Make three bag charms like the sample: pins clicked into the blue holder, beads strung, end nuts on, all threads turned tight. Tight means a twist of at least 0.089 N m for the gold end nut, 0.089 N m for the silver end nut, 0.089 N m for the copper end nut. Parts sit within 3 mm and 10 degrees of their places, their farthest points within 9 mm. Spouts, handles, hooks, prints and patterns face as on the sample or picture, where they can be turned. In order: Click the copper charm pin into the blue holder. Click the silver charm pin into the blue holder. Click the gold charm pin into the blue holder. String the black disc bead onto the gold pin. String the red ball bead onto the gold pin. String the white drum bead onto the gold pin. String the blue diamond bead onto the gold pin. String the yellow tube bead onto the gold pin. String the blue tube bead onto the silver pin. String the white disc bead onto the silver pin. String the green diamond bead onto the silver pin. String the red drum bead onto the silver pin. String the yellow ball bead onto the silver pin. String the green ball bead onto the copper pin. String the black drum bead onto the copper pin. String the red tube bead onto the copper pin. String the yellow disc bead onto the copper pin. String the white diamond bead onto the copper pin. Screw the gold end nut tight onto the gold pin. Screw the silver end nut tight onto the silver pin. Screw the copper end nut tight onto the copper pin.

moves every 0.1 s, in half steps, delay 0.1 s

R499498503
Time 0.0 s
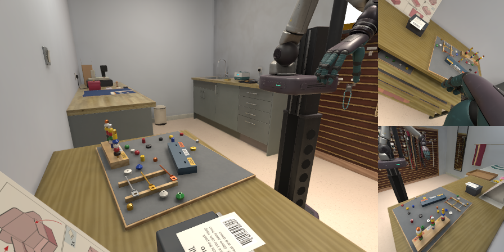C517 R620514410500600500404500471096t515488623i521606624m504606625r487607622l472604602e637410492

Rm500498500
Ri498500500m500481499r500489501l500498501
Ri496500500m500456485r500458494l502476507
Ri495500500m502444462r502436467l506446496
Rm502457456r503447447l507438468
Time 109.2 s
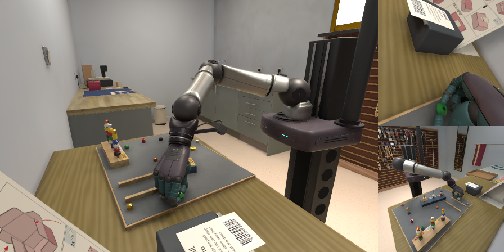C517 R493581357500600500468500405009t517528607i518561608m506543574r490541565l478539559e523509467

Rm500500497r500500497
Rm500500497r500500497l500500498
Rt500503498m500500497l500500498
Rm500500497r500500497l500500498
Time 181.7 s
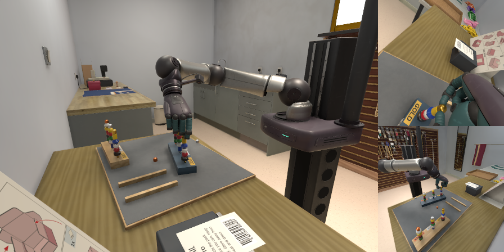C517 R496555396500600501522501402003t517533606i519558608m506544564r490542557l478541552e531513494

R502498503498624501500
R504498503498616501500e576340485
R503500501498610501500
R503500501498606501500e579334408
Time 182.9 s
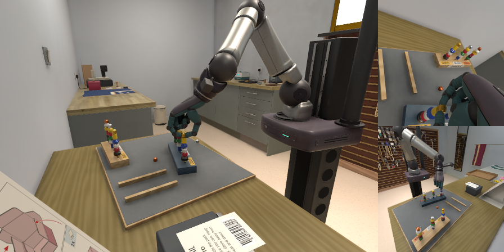C517 R496555396500600499406500534003t517533606i519558608m506544564r490542557l478541552e559457460

R507498501502636499500
R507500501501636497500e441562419
R509500500501636497500
R507500501501634497500e463556422
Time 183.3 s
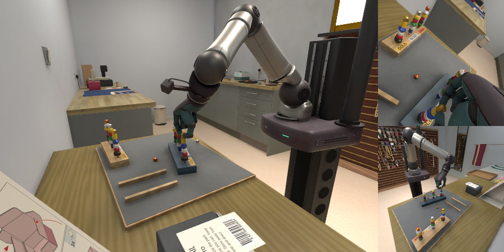C517 R496554396499600499460500592003t517533607i518558608m506544564r490542557l478541552e550465445

R507500501503634496500e485546412
R505500497501610497500e498532423
R503498498499566498500
hold
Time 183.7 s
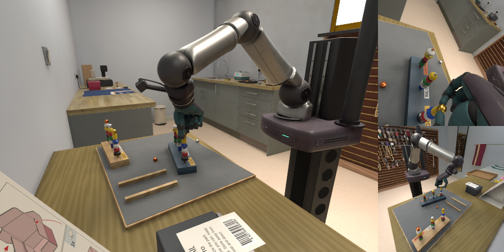C517 R497555396500600500532500595003t517533607i519558608m506544564r490542557l478541552e546473431

hold
hold
R501492502500500500500t500502499r500501500
R501486502500492500500t500501499i500499499r500501500e514492488
R502486503500456500500t500499500i500501500r500499500e534470490
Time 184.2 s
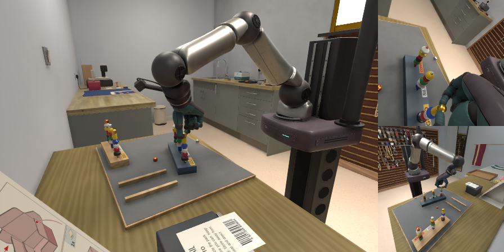C517 R497554396500600500538500593003t517533607i518558608m506544564r490542557l478541552e546474429

R502488503500414500500t500497500i500503499r500499500e550450504
R503494505500382500500t500494500i500505499e556438526
R500498504500370500500t500494501i499508499m500499504r500500503l500499503
R500498504500368500500t500497500i499505500m500500506r500500504
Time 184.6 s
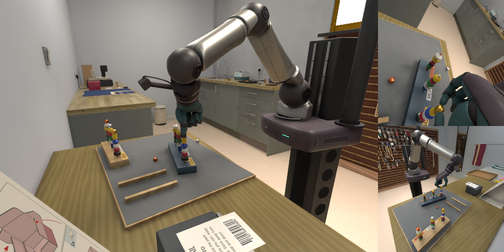C517 R497553396500600500498500600007t517530607i518561608m506544564r490541558l478541552e554466430

R499498503500368500500m500499507r500499503
R499498503499368503500t500501499m500500506r500500502l500500502e560446574
R501498502498368501500r500500502
R501498502498368501500r500500502l500500502
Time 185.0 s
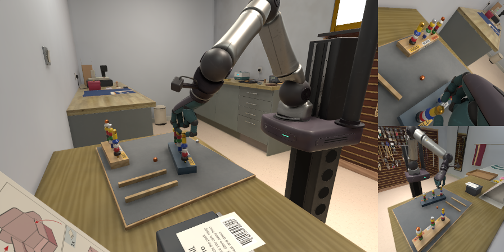C517 R496553396501600500427500568012t517527607i517566608m506543572r490541561l478540555e564455440

R501498502498368501500m500500501r500500502
R500498500498378501500r500500502l501500502
R499498503498388501500e499500583
R498500501498396501500r500500502l501499502
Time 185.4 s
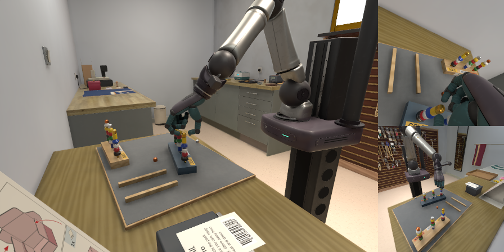C517 R496553396501600501400501495012t517528606i517566608m506543574r490541564l478540557e573450453

R498500501498398501500l500500501e434550636
R498498501497398499500l500500501
R496494500496398500500l500500501
R495490503495394498500
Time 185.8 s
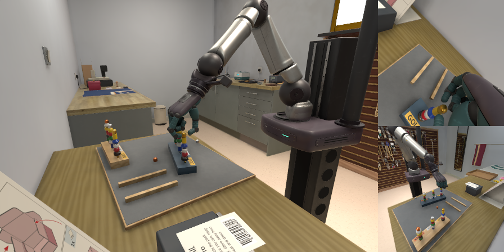C517 R497554396500600502422502437012t517528606i517566608m506543574r491541565l479539559e564456474

R497492502495388498500
R498494501497380499500
R502496499497372499500e398674518
R503498498499368498500
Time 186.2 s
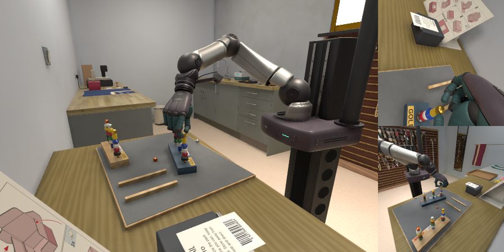C517 R496553396500600501478501402012t517528606i517566608m506543574r491541566l479539560e544485497

R504500500499366498500
R504502500500366500500e429578398
R506500499500366500500
R506500499502368499500
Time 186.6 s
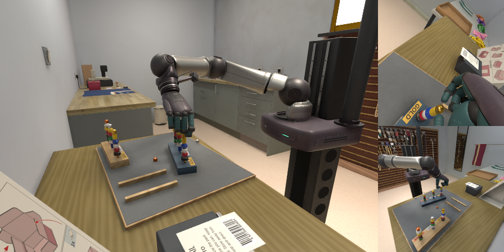C517 R496553396499600500554500416012t517528606i517566608m506543574r491541566l479539560e530506488

R506498499502388499500
R504498500502430499500
R503498501502468499500
hold
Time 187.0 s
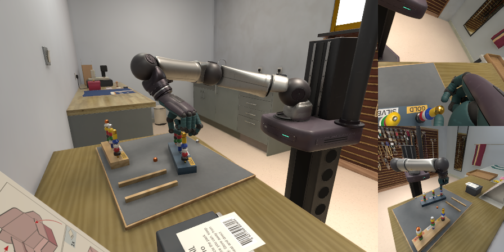C517 R497553395500600499595499468012t517528606i517566608m506543574r490541566l479539560e523510470

hold
hold
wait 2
R503498501
hold
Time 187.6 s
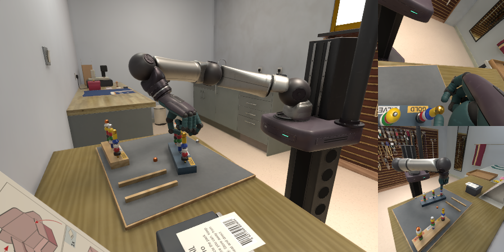C517 R497553395500600500596500472012t517528606i517566608m506543574r490541566l479539560e523510468

hold
R503500501t500505500i500495500
R501502502
Ri501495500
Ri501494500
Rt500496500
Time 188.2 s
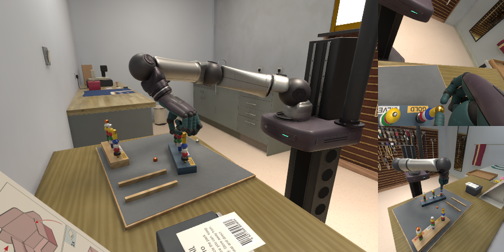C517 R497553395500600500596500472006t517532606i518562608m506543574r491541566l479539560e523510468

R503498501500508500500t500496500i500495500
R501500502500544500500t501502499i501496498
R501500502501584502500t502514494i503488492m500500498r500500498l500500498
R499498503500614500500t503523488i504482486m500500497r499500497
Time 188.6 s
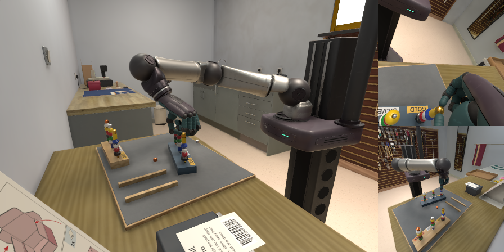C517 R497553395500600500594500465005t517530606i518557608m506543574r490541566l479539560e524510470

R499498503498626501500t503523486i503480484m500500497l501500497e549462619
R499498503497628499500t503525485i498479484m500500497r500500497l501501497
R502498503498628501500i503477482m500500497r500500497e569430594
R502498503498628501500m500500497l501500498
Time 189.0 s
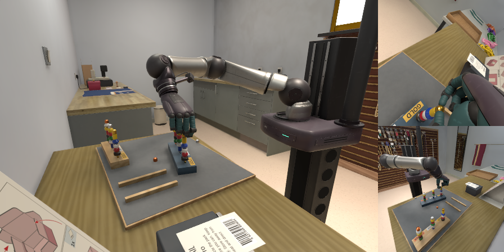C517 R496553395500600501548501413002t518533606i519557608m506543571r490541563l479539557e531503489

R502500503498628501500m500500497r500500497l500500498
R502500503498624501500
R504502503498618501500m500500497r500501497l500500498
R504502503498610501500
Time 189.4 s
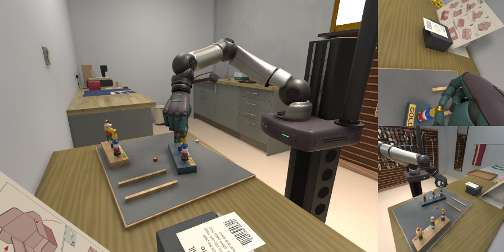C517 R496553396501600501474501403002t518534607i519557609m506543567r490541559l479540554e546482495

R504504503498602501500m500500497r500501498l500501498
R502504503499598503500e607386335
R503502505501594502500
R503500505501594502500m500502499r499501499l500501499
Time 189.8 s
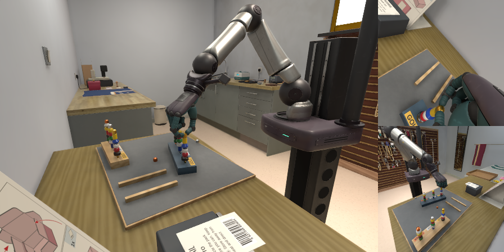C517 R496553396501600500422501437002t518534607i519557609m506543564r490542557l478541552e564455472

R503500505501596502500
R502500503501608502500
R502500503501618502500
R504500503501626502500e469522424
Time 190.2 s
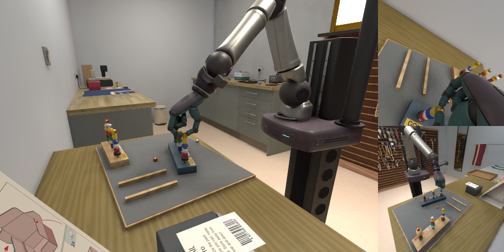C517 R496553396501600500400501491003t518534607i519557609m506545563r490542556l478542551e575449451

R504500503501628502500
R505500502503628501500
R505500502503628501500
R507500501502628499500e435560429
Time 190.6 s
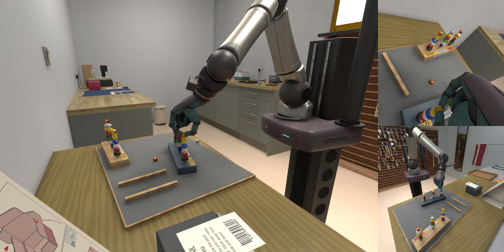C517 R496553396500600499421501562002t518534607i519557609m506545563r490542556l478542551e569454439

R506500499502630499500
R506500499501630497500
R504500500501628497500
R504500500501628497500
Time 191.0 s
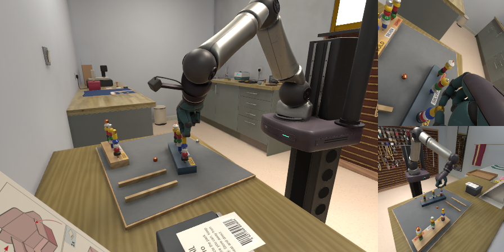C517 R497553396499600499487500599002t518534607i519557609m506545563r490542556l478542551e558464428

R503500498501614497500e459558463
R503500498501576497500
R503500498500536500500
hold
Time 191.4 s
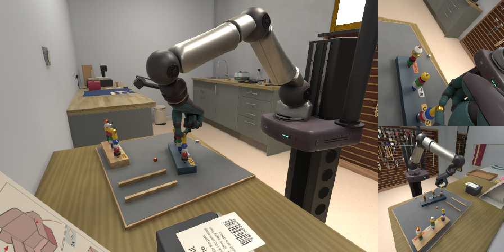C517 R497553396500600500552500585002t518534607i519557609m506545563r490542556l478542551e551473421

hold
hold
R501498502t502516490i504483488e503502494
Rt501504498i501495498e506502490
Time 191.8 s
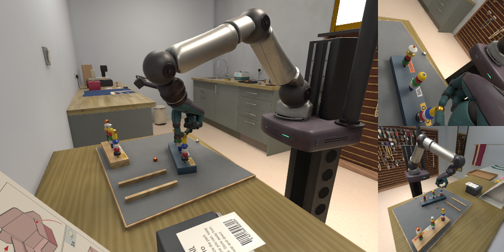C517 R497553396500600500556500583002t518534607i519557609m506545563r490542556l478542551e551474421

R501496502t500498500i500501500
R502496503500492500500t500496500i500504500
R500498504500456500500t499494500i499509499m500500501r500500501l500500501e525482491
R501498506500416500500t499492500i499510499m500499505r500500503l501498503
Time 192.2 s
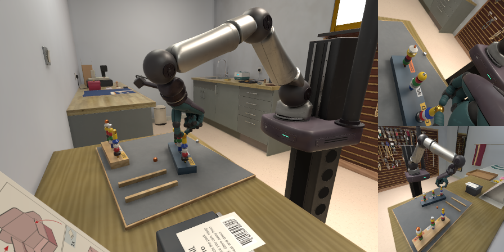C517 R497553396500600500554500584006t518531607i518560609m506545563r490542556l478542551e552473420

R503498505500386500500t499497500i499506499m500498507r500499503l501497504
R501496506500374500500i500501500m500498508r500498507l501498505
R500498504500370500500t500502500i500499500m500500506l500499504
R497498504500370500500m500500504r500500504l500500503
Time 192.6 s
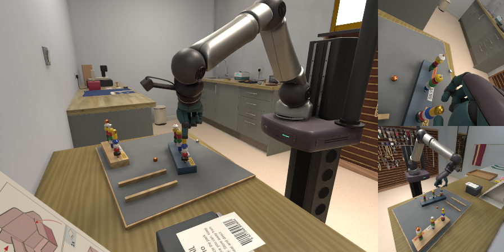C517 R497553396500600500491500600013t517527607i518567608m506543571r490541562l478539556e561465421

R499498503501370502500r500500502e559440568
R499498503501370502500m500500502r500500502l501500502
R501498502498370501500
R501498502498370501500e543460581
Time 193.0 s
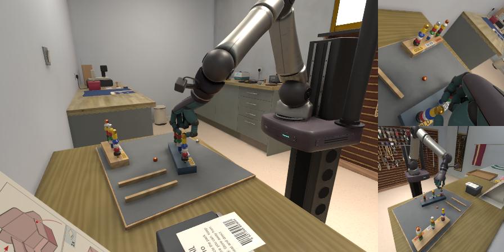C517 R496553396500600500423500564012t517528607i518566608m506543574r490540565l478539559e571454432

R501498502498374501500
R501498502498380501500
R501498502498392501500
R498498501498404501500
